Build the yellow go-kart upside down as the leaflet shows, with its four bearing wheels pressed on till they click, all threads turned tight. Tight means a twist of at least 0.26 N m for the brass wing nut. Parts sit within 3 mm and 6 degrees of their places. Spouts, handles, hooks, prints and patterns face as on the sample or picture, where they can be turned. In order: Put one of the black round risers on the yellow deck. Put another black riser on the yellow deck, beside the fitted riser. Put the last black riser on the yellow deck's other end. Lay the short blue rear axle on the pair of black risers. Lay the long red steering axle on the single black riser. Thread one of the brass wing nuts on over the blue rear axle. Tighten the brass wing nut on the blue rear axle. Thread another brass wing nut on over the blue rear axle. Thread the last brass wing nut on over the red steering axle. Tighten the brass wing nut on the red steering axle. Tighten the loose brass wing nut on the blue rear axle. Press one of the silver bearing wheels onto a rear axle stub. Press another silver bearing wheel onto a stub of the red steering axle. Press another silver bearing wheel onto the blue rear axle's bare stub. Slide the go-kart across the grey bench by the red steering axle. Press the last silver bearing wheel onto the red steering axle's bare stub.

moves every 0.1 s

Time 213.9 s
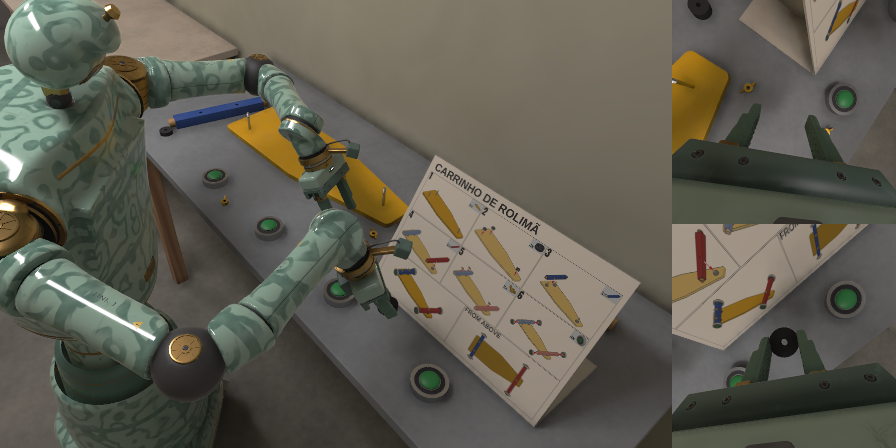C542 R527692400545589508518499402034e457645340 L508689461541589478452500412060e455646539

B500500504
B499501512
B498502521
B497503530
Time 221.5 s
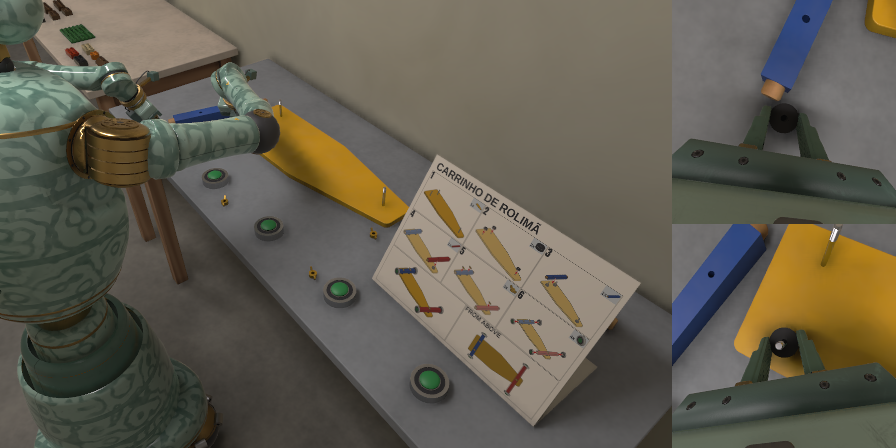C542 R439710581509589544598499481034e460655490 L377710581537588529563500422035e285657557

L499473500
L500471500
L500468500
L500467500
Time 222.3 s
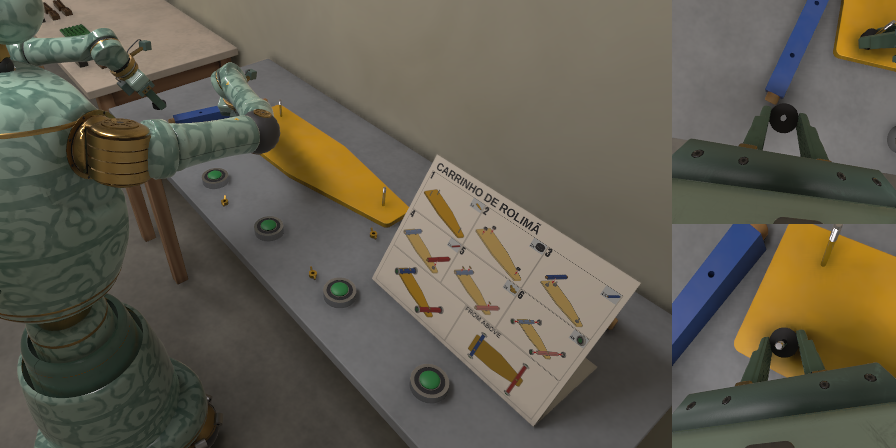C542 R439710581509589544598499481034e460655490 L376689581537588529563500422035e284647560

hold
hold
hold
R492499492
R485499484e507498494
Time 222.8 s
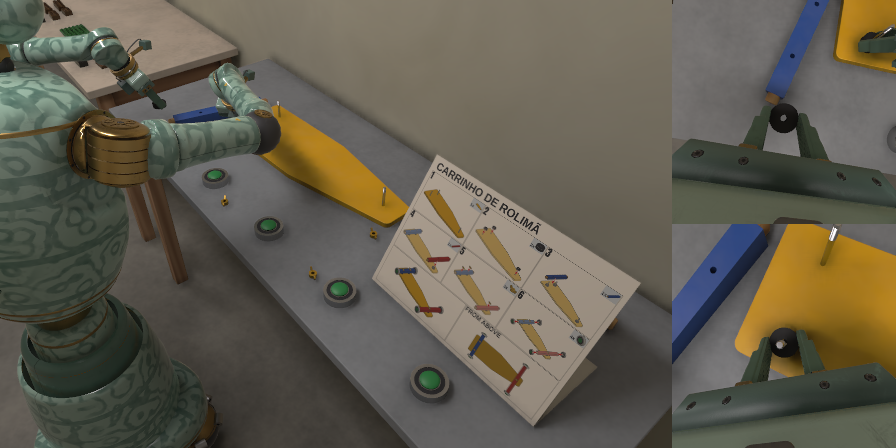C542 R437710579510589544598499481034e461655489 L376689581537588529563500422035e284647560

R481500479e509494494 L500499499
R480499479e507495495
R479500479e505498496
R479500479e504495497
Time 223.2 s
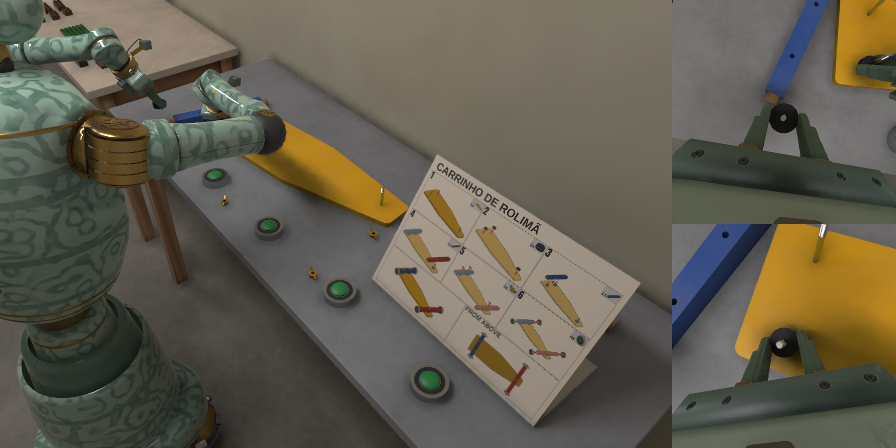C542 R428710570509589545598499481034e464653487 L377689581536588529563500422035e284647560

R480500479e504492499
R480499479e503494499
R482500481e502497500
R485499486e501495501
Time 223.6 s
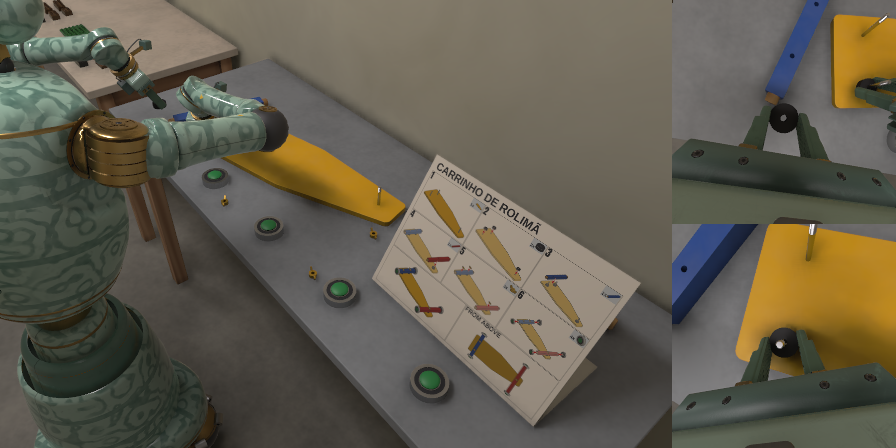C542 R421709562510589545598499480034e465651486 L377689581536588529563500422035e284647560

R491500492e500496501
hold
R499499499
hold
R500499499500500500526
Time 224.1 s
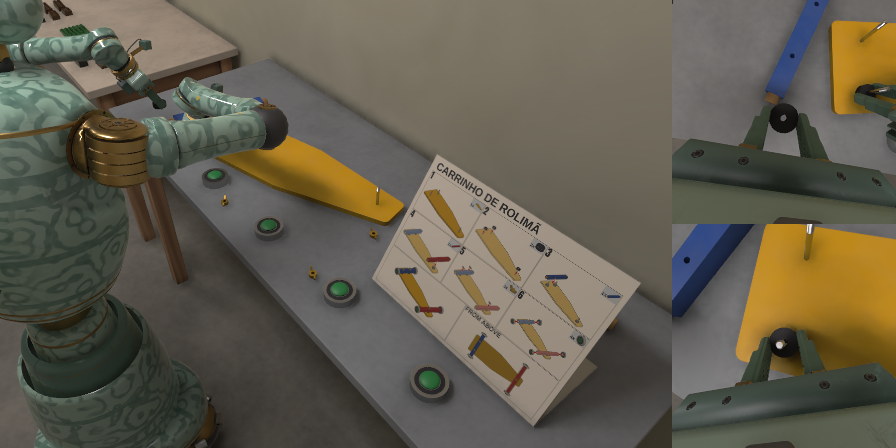C542 R419709561509589544598499481034e465650487 L377689581536588529563500422035e284646560

hold
hold
hold
hold
hold
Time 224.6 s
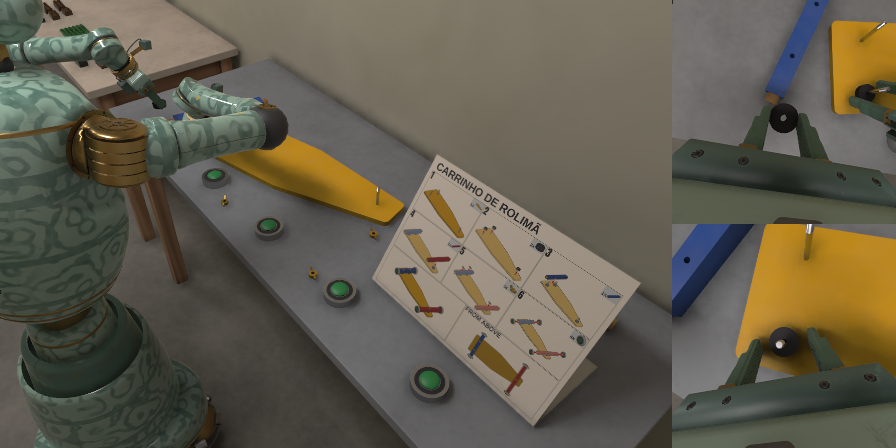C542 R419709561509589544598499481060e465650487 L376689581537588529563500422035e284646560

R500488500 L501501513501494500500
R500475500 L501502527501487500500
R502465499500501500500 L501501529500486500500
R507463497500503500500 L501501524500488500500
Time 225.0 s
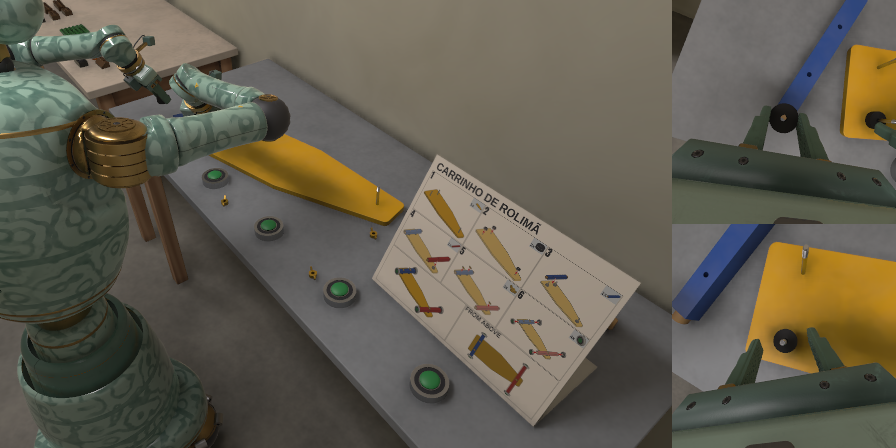C542 R420698561510589544598500479060e467645487 L377690591531588535575500434035e288647561

R523468493501507500500 L501500513501493500500
R540479489501512499500
R551490485501515499500 L500499500
R554496484501516499500
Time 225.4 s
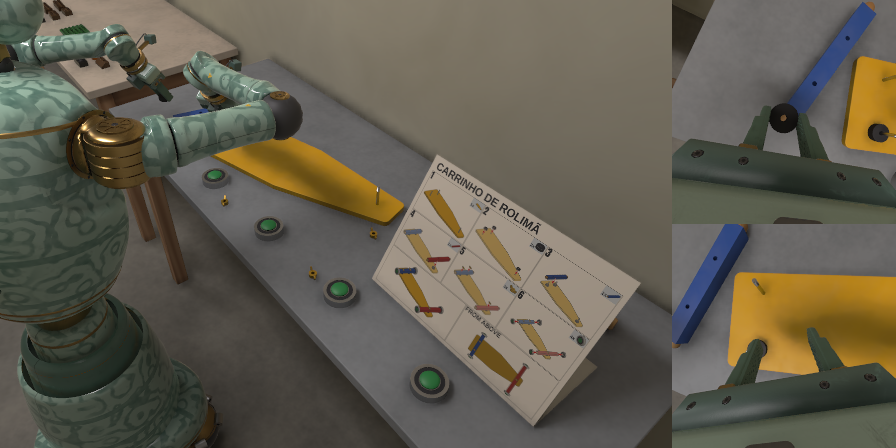C542 R438691556519588543593499462060e474639479 L377690594530588537577500437035e290646561

R554499484501516499500
R555500484502517499500
R555500483502517499500
R555499483501516499500
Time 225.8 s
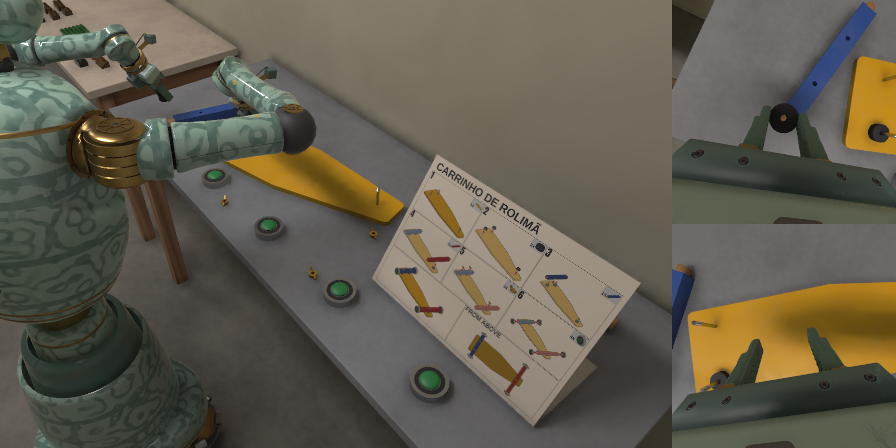C542 R461691549530587540580500441060e481638466 L377690594530588537577500437035e289647561

R555499483501516498500
R554499483501517498500
R554499483501517499500
R554499483501517499500
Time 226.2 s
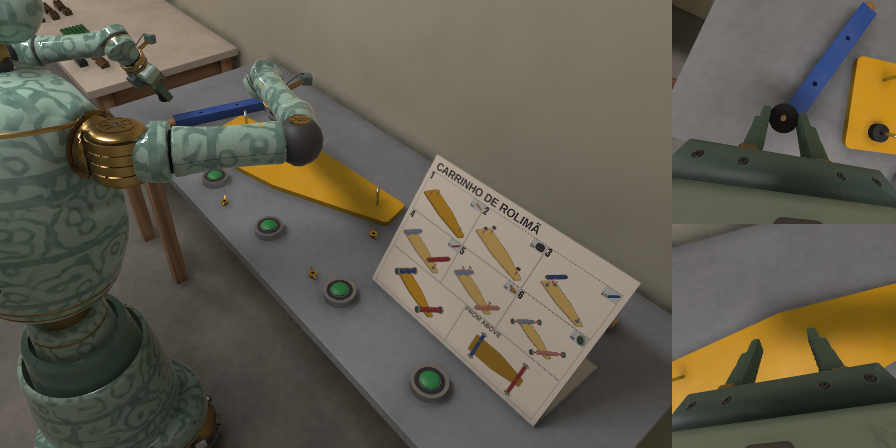C542 R485690541540586532563499423060e485638456 L377690594530588537577500437035e289647561

R554500483501517498500e504496486
R554499482501517498500
R554498482501517498500
R553499482501517498500
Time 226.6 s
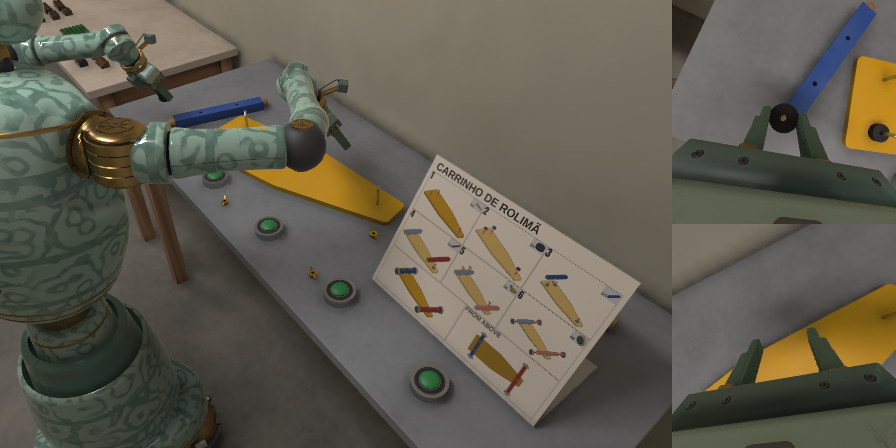C542 R509690534549584521541499409060e486637450 L377690594530588537577500437035e289647561

R552499483501516498500
R548499484500515498500
R538499488500512498500
R525499492501509499500
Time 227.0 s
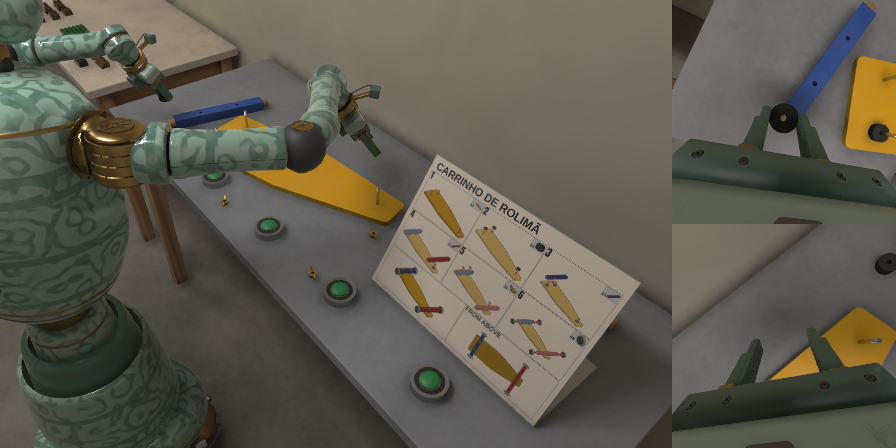C542 R528690527554583511522499402060e486637450 L377690594530588537577500437035e289647561

R512499496
R504499498500501499500
hold
R499499500
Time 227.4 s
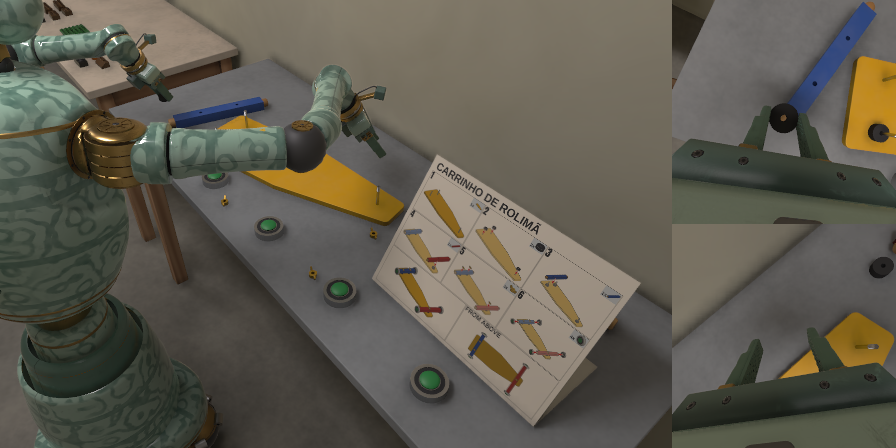C542 R530690527555583510520499402060e486638450 L377690594530588537577500437035e289647561

hold
hold
B501497495
B504489481
B508479464
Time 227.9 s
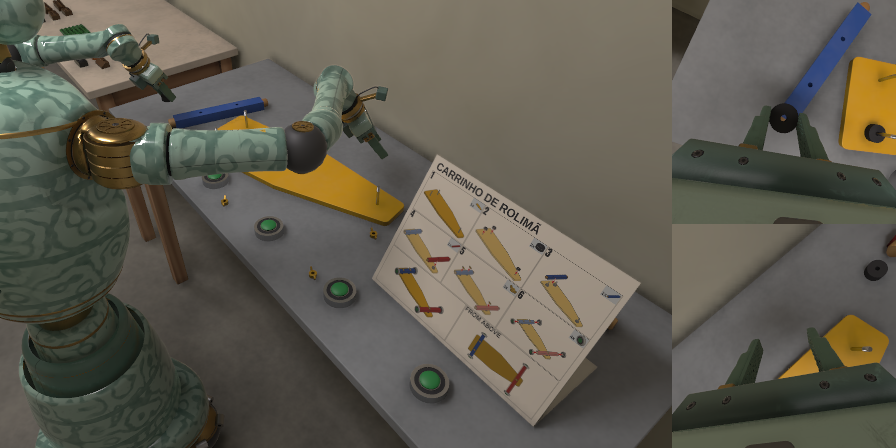C542 R533690523556583509518499402060e488638447 L382690593531588536576500435035e294647562

L503499498500499501500 B511470450
B512466443
B512468446
B510475457
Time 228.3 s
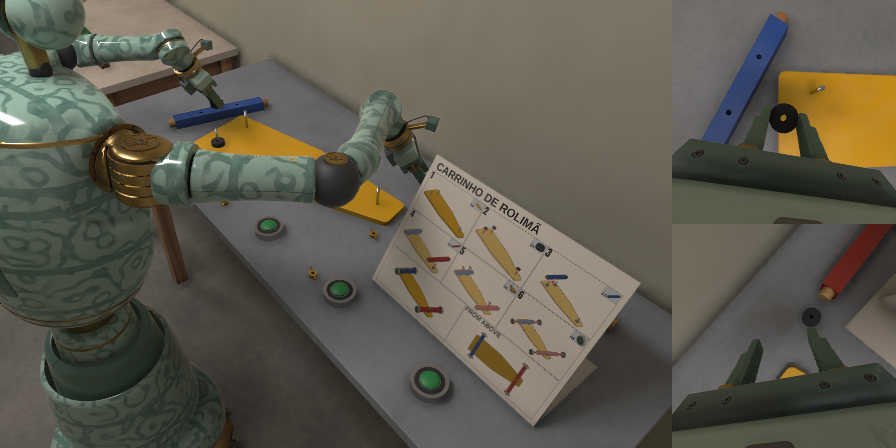C542 R559691490556583500502499400060e502638423 L421690583535588531565501424035e329646567

B506485474
hold
hold
hold
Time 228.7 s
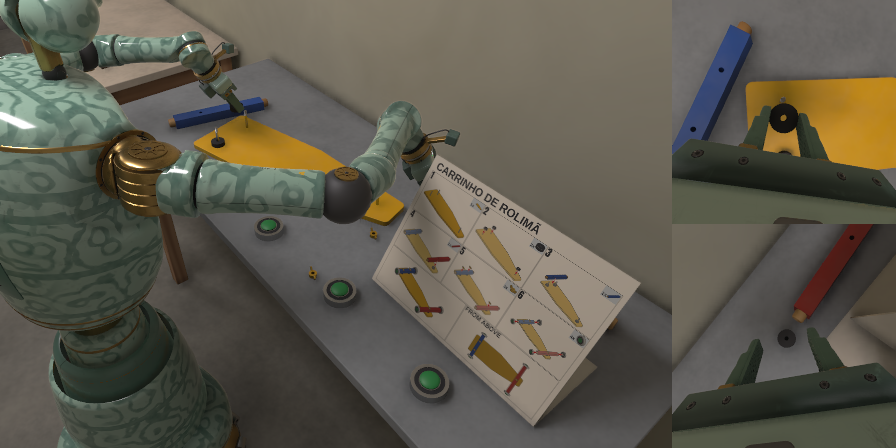C542 R565690480556583498497499400060e505638416 L431690580537588529562500421035e339646568

hold
hold
hold
hold
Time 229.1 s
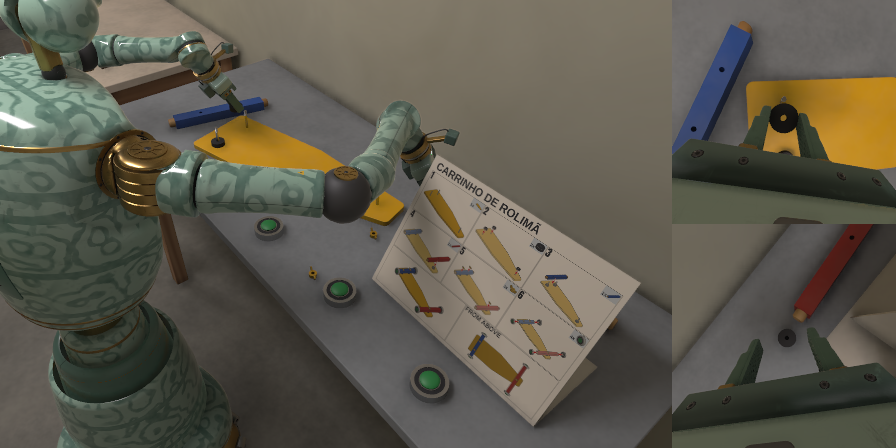C542 R565690480556583498497499400060e505638416 L431690580537588529562500421035e339646568

hold
hold
L506502505
L512504510
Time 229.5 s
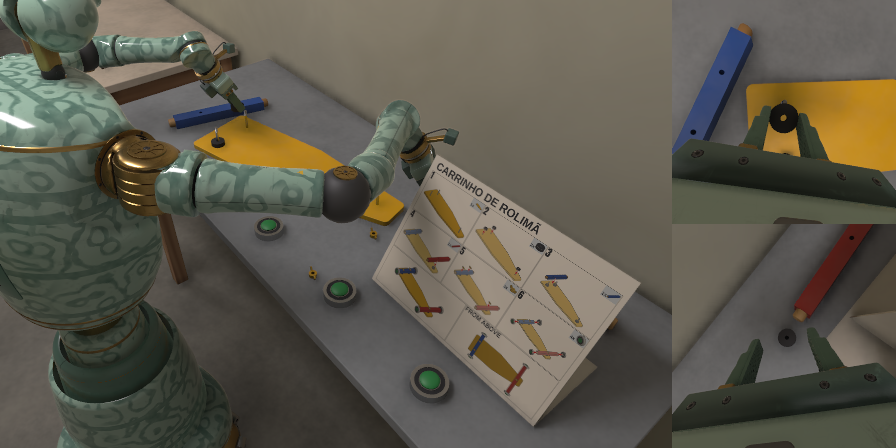C542 R565690480556583498497499400060e505638416 L433691581537588529562500421035e340647567

L513504510
L510503508
L505501504
hold
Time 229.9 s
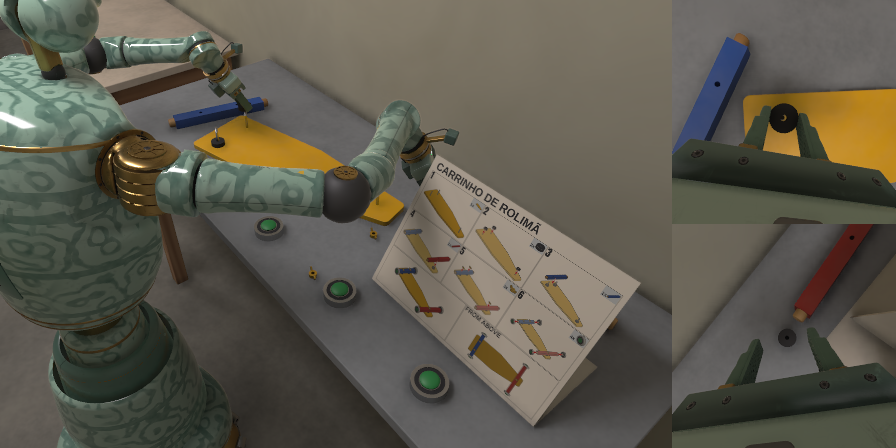C542 R565690480556583498497499400060e505638416 L436692584537588529562500421035e344647567

hold
L499500500
L500502500
L500503500
L500504499
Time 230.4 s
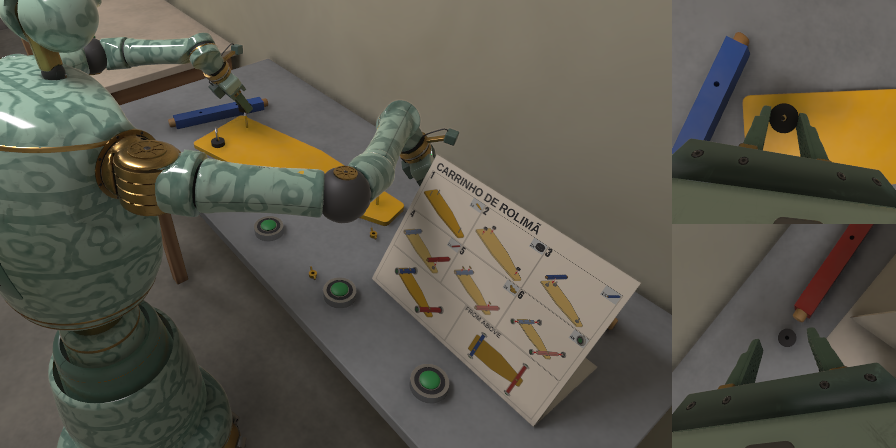C542 R565690480556583498497499400060e505638416 L436693584537588529562500421035e344648567

L499505499
L499505500
L500503500
hold
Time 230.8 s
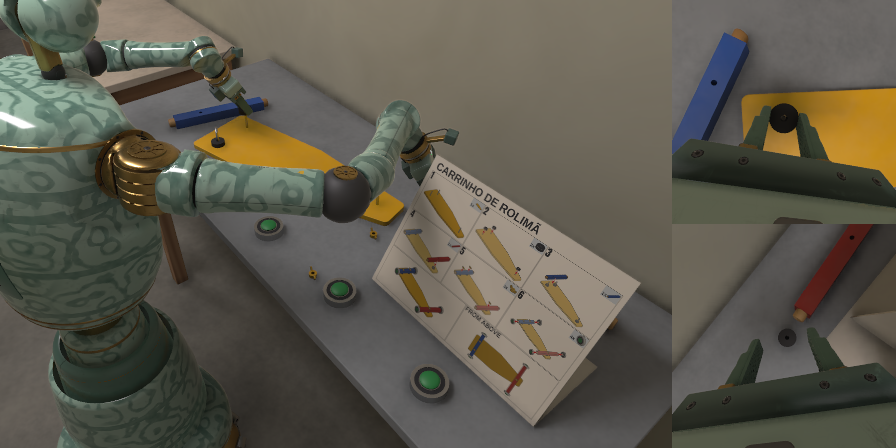C542 R565690480556583498497499400060e505638416 L436695584537588529562500421035e344649566

hold
R503512500 L499507500
R506525501 L499516500
R508533501 L500521500
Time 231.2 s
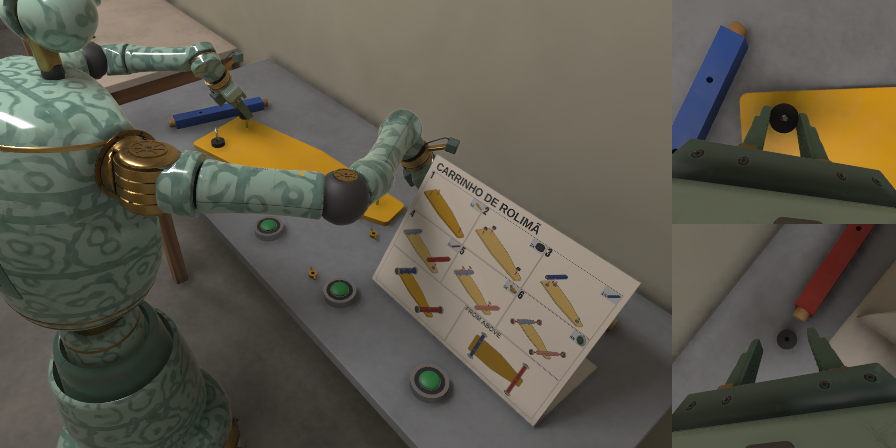C542 R567697481556583498497499400060e505640417 L436700584537588529562500421035e344651566

R508534501 L500519499
R505530500 L499515499
R501524499 L499511500
R500518499 L499509500
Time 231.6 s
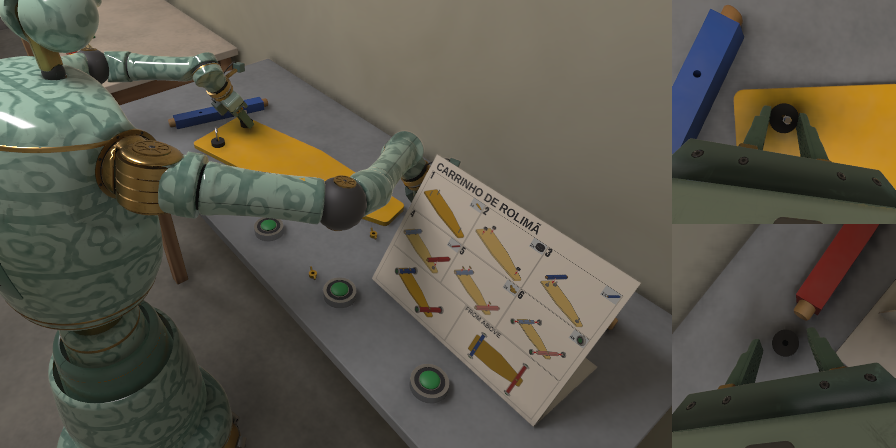C542 R569710481556583498497499400060e504646420 L436706584537588529562500421035e344655565

R500514500 L500507499
R499508500
hold
L499499500
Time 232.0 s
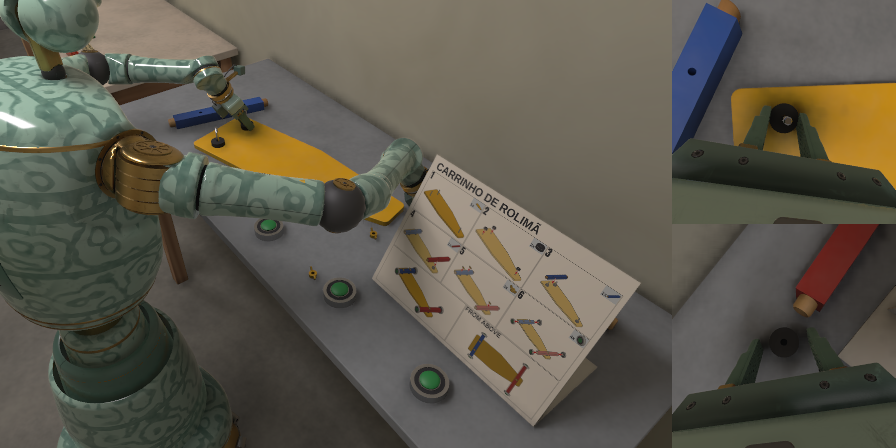C542 R568713481556583498497499400060e504648421 L436708584537588529562500421035e344656564

hold
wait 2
R500498500
R501498500
hold
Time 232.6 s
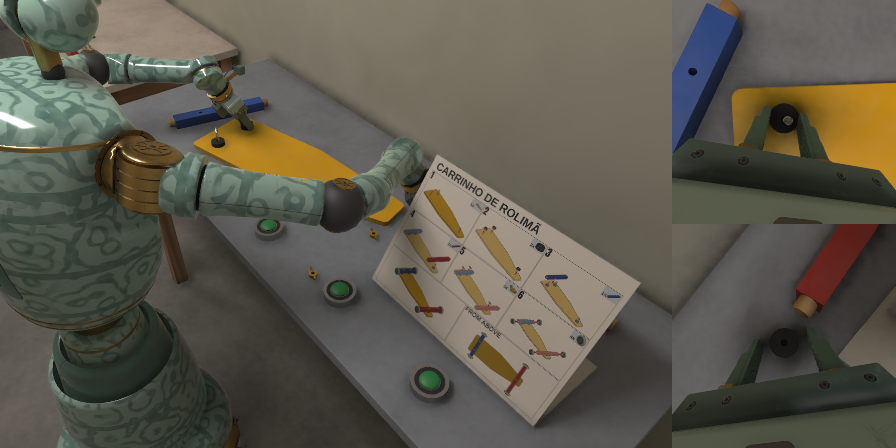C542 R569713481556583498498499400060e504648421 L436708584537588529562500421035e344656564

hold
hold
R499499499500500500460 L500500499500500500525
R499499499500500500460
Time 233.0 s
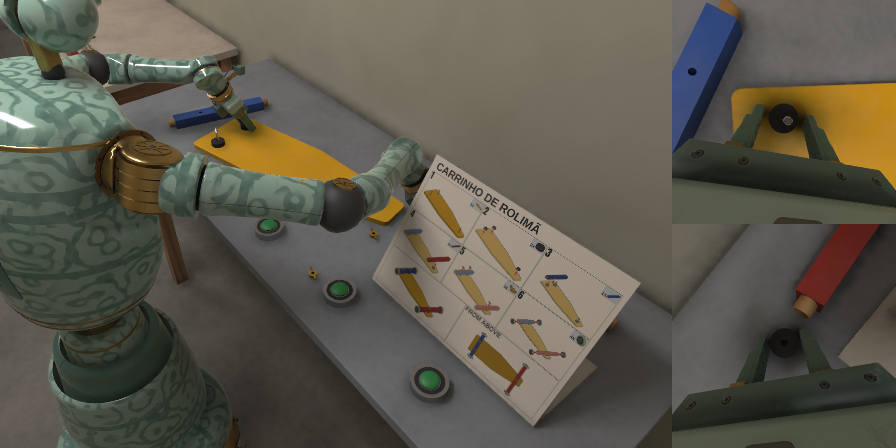C542 R569713481556583498498499400034e504648421 L436708584537588529562500421060e344656564

R500499499500500500460
R500500500500500500490 L499499500
R500500500500500500490
R499500500500500500490
hold
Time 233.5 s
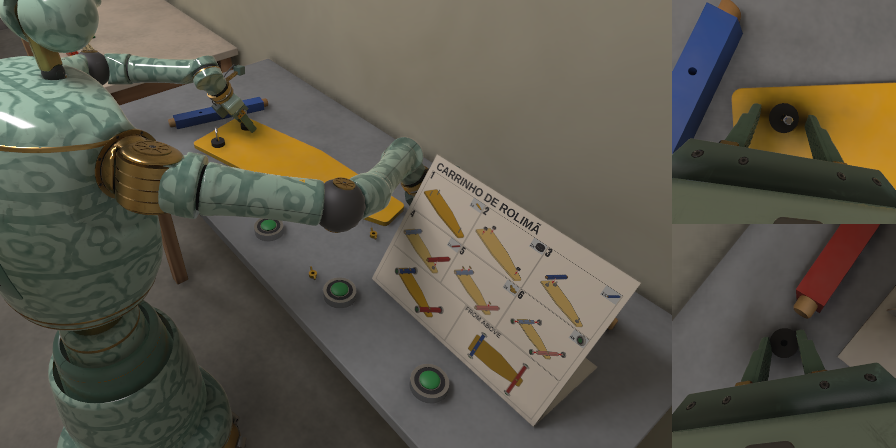C542 R569713481556583498498499400034e504648421 L436708584537588529562500421060e344656564

hold
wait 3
R499488500 L500488500500500500503
R497478500500498500500 L499476500
R487474502500491500500 L495468502500501500500
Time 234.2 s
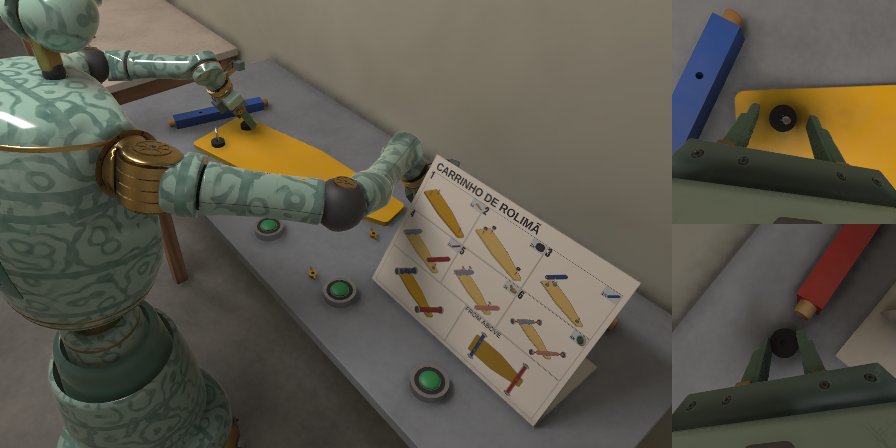C542 R568708481556583498499499400034e504646420 L436703585537588529562500421063e344653565

R475476505500483500500 L489467505500502500500
R462479509500474500500 L478468512500504499500
R453482511500468501500 L467472518501506498500
R448483511500465501500 L460479521501508498500
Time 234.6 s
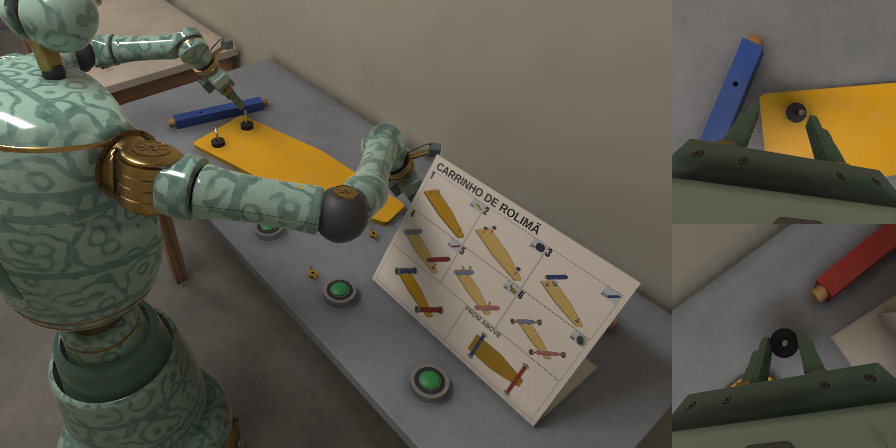C542 R554699484553583517533499406034e504641407 L427690589539588528557500418063e333646568

R447484511501464501500 L458486523501508499500
R448486511501465501500 L459495523501508499500
R452487509500468500500 L461500521501508498500
R462489507500475500500 L469504516500506499500
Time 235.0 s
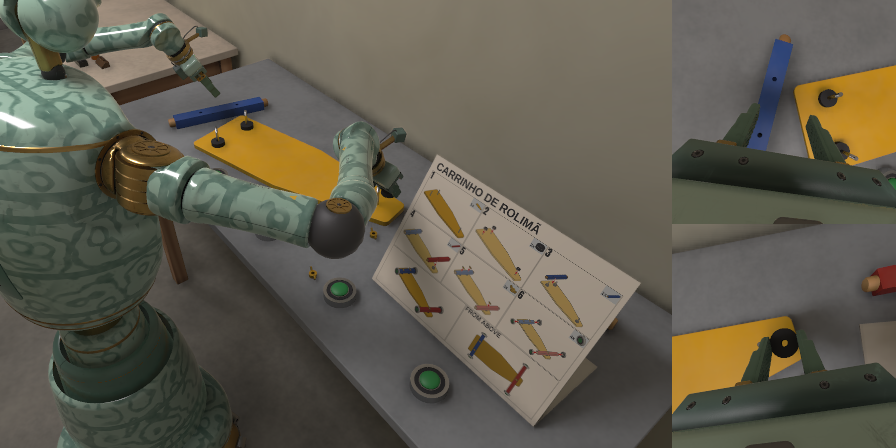C542 R532693489538583541574499433034e502638395 L410687599545586524547500412063e315645566

R473492505500483501500 L479504511500504499500
R486496503500490501500 L490503506
hold
hold
